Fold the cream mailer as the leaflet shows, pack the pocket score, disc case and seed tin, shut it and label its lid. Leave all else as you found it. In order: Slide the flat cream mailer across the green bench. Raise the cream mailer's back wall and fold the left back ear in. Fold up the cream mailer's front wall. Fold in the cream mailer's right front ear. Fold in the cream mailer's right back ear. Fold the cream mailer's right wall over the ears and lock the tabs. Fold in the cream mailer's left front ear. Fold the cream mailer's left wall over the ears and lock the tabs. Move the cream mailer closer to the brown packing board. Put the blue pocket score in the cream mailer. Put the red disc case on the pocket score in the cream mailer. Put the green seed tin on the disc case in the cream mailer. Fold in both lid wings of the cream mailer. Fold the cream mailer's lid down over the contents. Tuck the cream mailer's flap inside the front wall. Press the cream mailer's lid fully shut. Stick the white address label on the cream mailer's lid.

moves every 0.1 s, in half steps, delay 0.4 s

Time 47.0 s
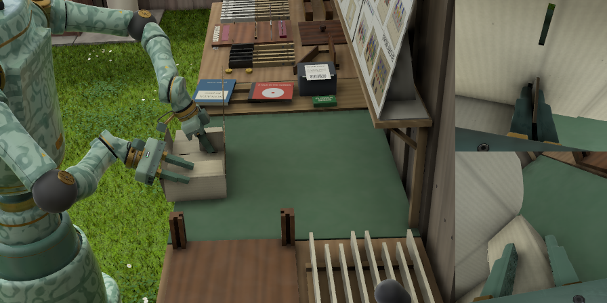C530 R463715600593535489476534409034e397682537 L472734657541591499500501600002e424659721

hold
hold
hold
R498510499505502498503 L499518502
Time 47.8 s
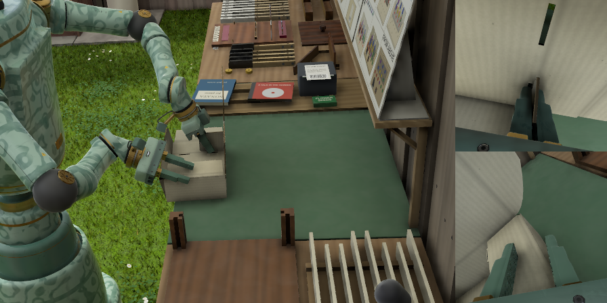C530 R463715600593536489476534409034e397681537 L472734657541591499500501600002e424659721

R504504497530502482513e487504491
R505502496532500483500
R507500495531500485510
R513502498523500490500
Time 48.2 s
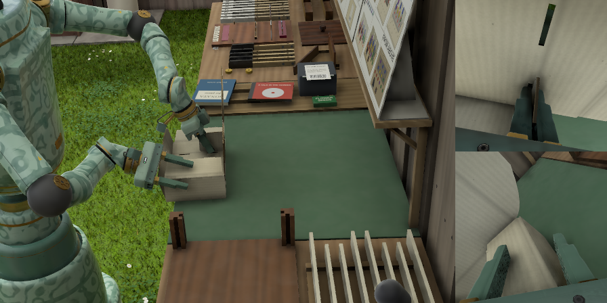C530 R462716599596527491477551417053e394683536 L472734657542591499501501600002e424659721

R517502498514498494500
R521504500
R521504502
R514504503497500501500
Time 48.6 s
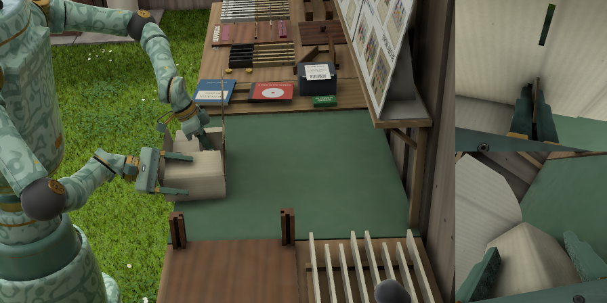C530 R463716598598517495485571431076e391684534 L472734657542591499501501600002e424659721

R508504502497500501503
hold
hold
hold
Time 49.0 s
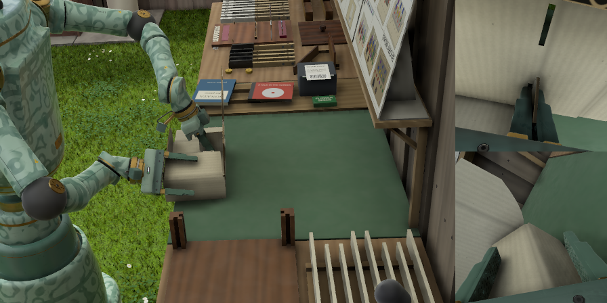C530 R466716598599515497487574434076e392684534 L472734657542591499501501600002e424659721

hold
R503510504490500506497
R503516506480500512485
R505520507477500517500
R503520506478498520489
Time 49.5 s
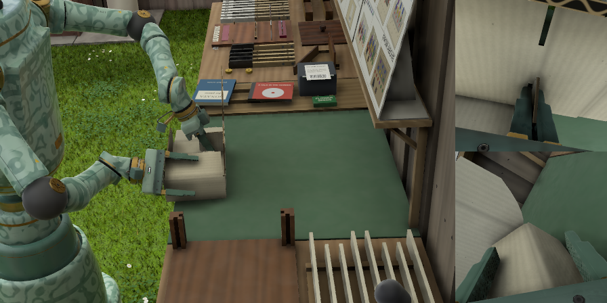C530 R466716598599515497487573433079e392684535 L472734657542591499501501600002e424659721

R504520505474496523500e521486507
R504518505474496523500e522484509
R504514505483498516500
hold
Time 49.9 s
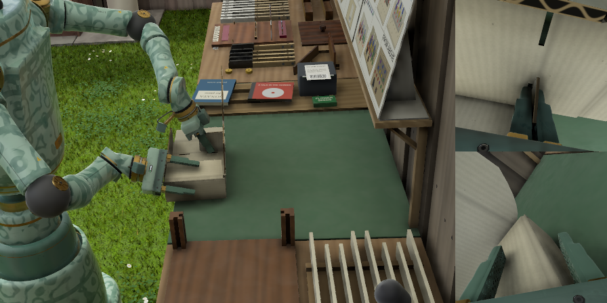C530 R466719599597524495481562424053e393683536 L472734657542591499501501600002e424659721

hold
hold
R504512502485496510491
R499518502475490518486
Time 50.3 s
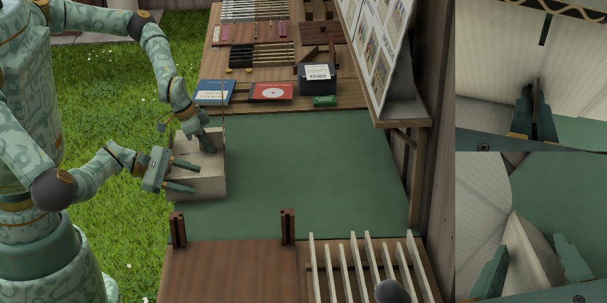C530 R466721600594534494477549416053e397681537 L472734657542591499501501600002e424659721

R496524500470488523500
R496526500470488523495
R496528498474488527500
R500526496479488532493
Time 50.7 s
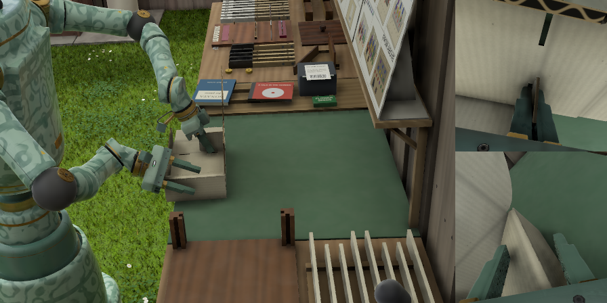C530 R466722600592540495477540411039e398679536 L472734657542591499501501600002e424659721

R504522493480486533500
R507518495482486534494
R508516493486486535500
R511514492488488536497
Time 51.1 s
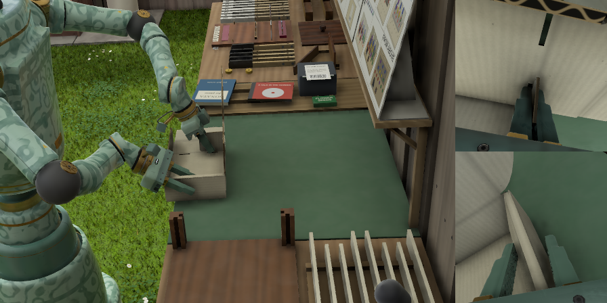C530 R464725600584553495481522404029e401676536 L472734657542591499501501600002e424659721

R513512489490486536500
R513514484490484536494
R514520478491486534500
R516522479492488528500
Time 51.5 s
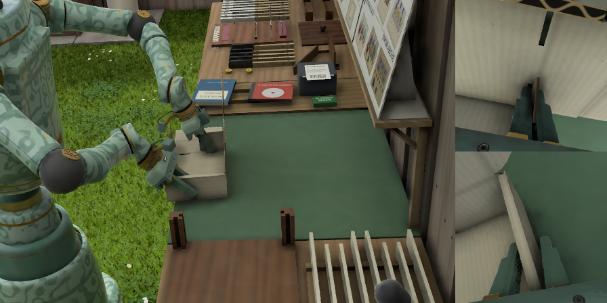C530 R465728600568574498490507401020e405666535 L472734657542591499500501600002e424659721

R514520478493494517500
hold
hold
hold
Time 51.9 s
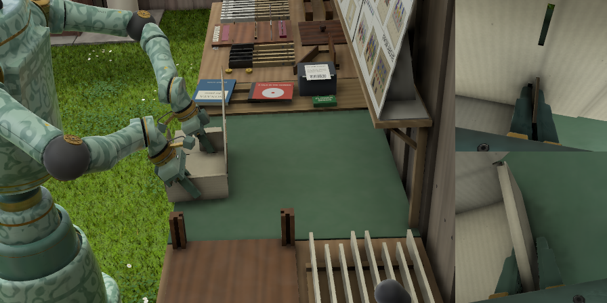C530 R466729599551586502501502400015e408661535 L472734657542591500499501600002e424659720

R508520481496500503500
R506528480496496503500
R503536477495498502500e498504499
R501540476494500503500e497508501
R500540475e496514500 L502530510
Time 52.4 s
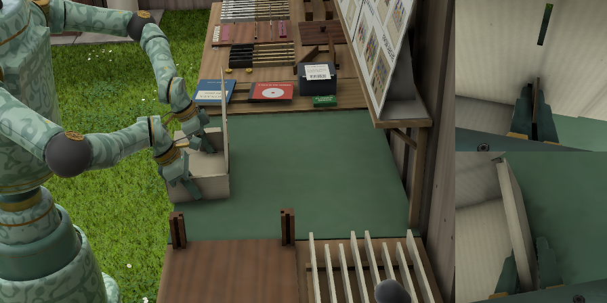C530 R467730598547588502503501400015e409659536 L471734656542591500498501600002e424659720

R501544473493500501500
R501544473
hold
hold
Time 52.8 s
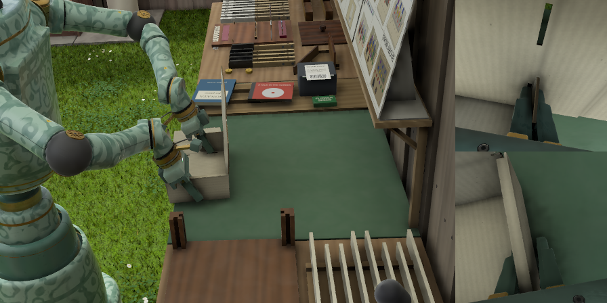C530 R467732598546589502506499400015e410659537 L471734656542591499499501600002e424659720

R499522488497500496494 L502518505502508501520
R498506504500500496500 L499504502
R504502502501502494500 L489484503502506501500
R504500502501502494497 L480462503
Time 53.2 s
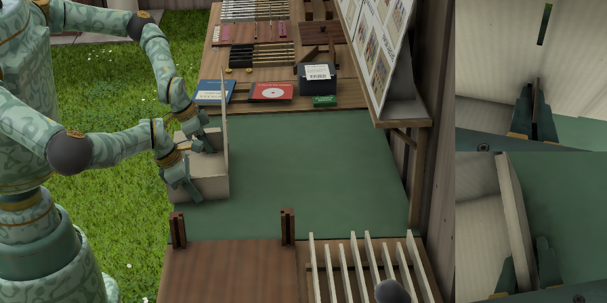C530 R467732598545589502506499400015e410659537 L471734656542591499499501600002e424659720

L472448501500502500500
L466450500
R490502502500504496500 L465454502
R480502503499508497500 L461454505499500502500e501464516
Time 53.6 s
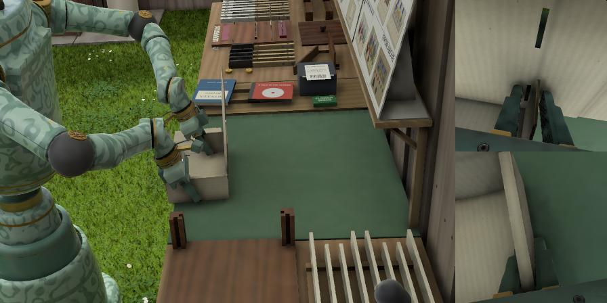C530 R466732598543590503506500400010e410659537 L470733656541591499501500600022e424658721

R476502503501508498500 L441456521497502505500
R476502503501508498500 L420460539493504510478
R476500503501508498500 L409474552492504511500
R478502504500508500500 L408492555492504511500
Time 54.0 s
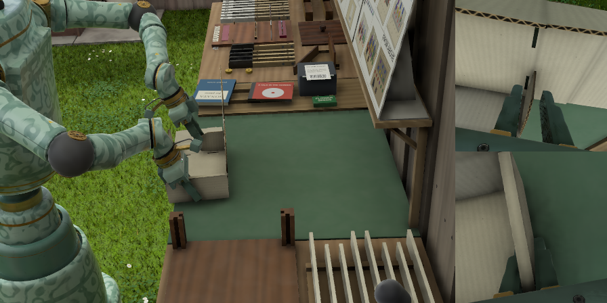C530 R466732599545589502504500400009e410659537 L463722656542591499502501600022e424652725

R486510501500504504500 L413518545493504512500
R495516502500502509500 L427542531493504514500
L467568516491504513500
R498516499 L506578506492504511500
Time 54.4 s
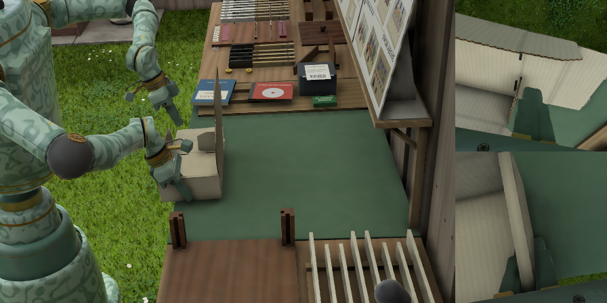C530 R461732599546589499498500400009e409660536 L448713664537593493504506600000e419646738

L540550501493504510500
L563516497494502506500
L571500485497502505500
L567496472496502507500
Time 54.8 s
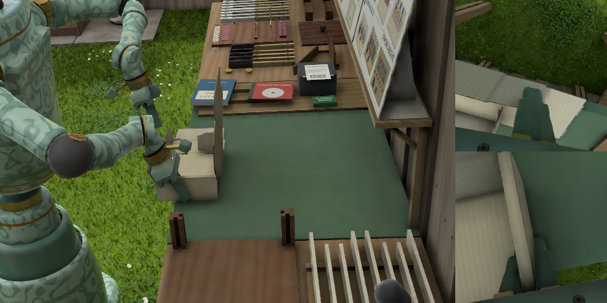C530 R459732600543590498496500400009e409660537 L434721671528595486506513599000e411651749

L551498455494502506500
L534498441495502504500e533500450
L513500432495502504500e531502446
L496500430495502504500e524504450
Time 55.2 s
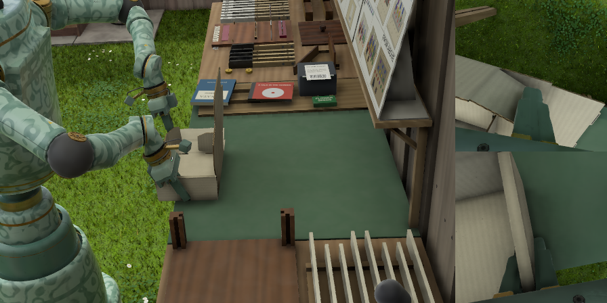C530 R459732600543590498495500400009e409660537 L445728670522596482508517598000e412654746

L476500433495502504500
L463502442495502504500
L460502461495502504500
L466496478497500501500
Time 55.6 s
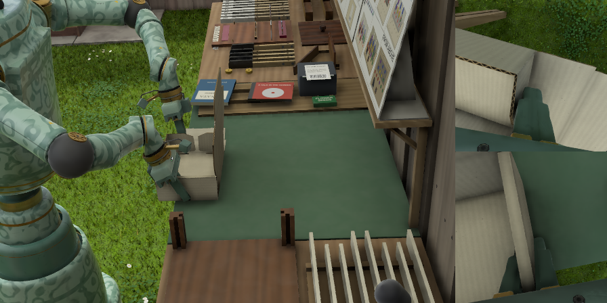C530 R459732599543590497495500400009e410660537 L452727658517596478508521597000e419654736

L491462491495502488500
L513428500492504476500
L522424523494504469500
L512442545492504469500
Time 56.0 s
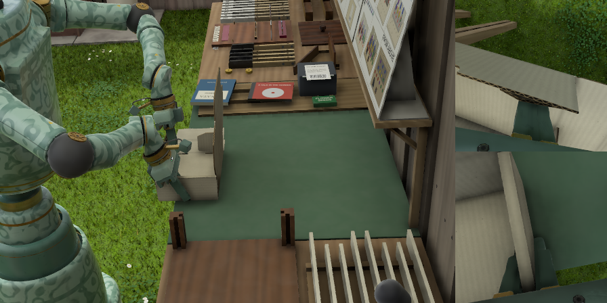C530 R459732600543590498496500400009e409660537 L446727646514596475509524597000e422656728

L499468567492504469500
L487492584493504471500
L480508589493504471500
L477520583494504469500
